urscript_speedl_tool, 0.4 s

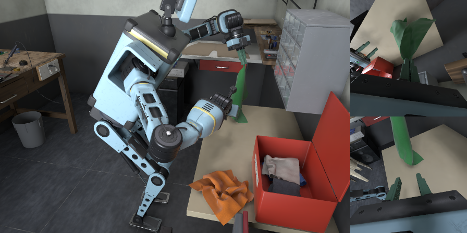R 246 564 1042, 33 60 73, 91 1 -42, 40. L 344 386 1253, 28 89 -36, 88 -10 46, 1. Base. Camera 672, 0 49 87, 100 0 0

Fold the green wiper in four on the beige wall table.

speedl(in_tool([0.029, 0.039, 0.071, -0.09, 0.50, 0.05]), a=5) # right
rq_move(162) # right
speedl(in_tool([-0.010, 0.022, -0.028, -0.01, 0.02, -0.42]), a=5) # left
rq_move(251) # left
set_base([0.000, 0.000, 0.000])
